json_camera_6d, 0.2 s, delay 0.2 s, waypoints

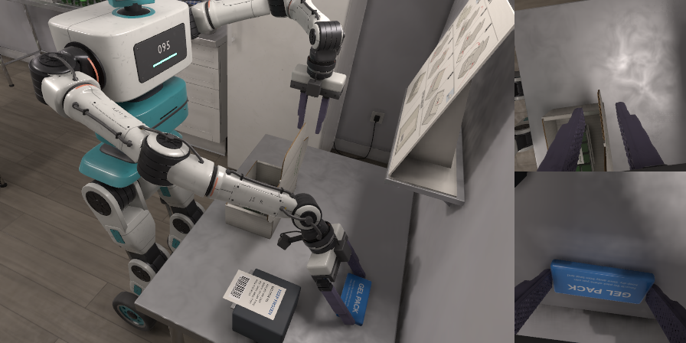R 225 287 804, 49 79 35, 40 -57 72, 119. L 148 -129 973, -4 70 71, 92 30 -25, 41. Base. Camera 741, 5 -77 -64
{"right": {"position": [0.225, 0.287, 0.804], "rotation": [-0.770, 0.211, 0.602, 0.403, -0.571, 0.715], "gripper": 0.119}, "left": {"position": [0.148, -0.129, 0.973], "rotation": [0.392, -0.643, 0.658, 0.919, 0.304, -0.250], "gripper": 0.041}, "base": [0.000, 0.000, 0.000]}

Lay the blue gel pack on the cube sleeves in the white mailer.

{"right": {"position": [0.216, 0.264, 0.784], "rotation": [-0.769, 0.213, 0.602, 0.403, -0.570, 0.716], "gripper": 0.116}, "left": {"position": [0.148, -0.130, 0.973], "rotation": [0.393, -0.639, 0.661, 0.918, 0.308, -0.249], "gripper": 0.041}, "base": [-0.001, 0.000, 0.000]}
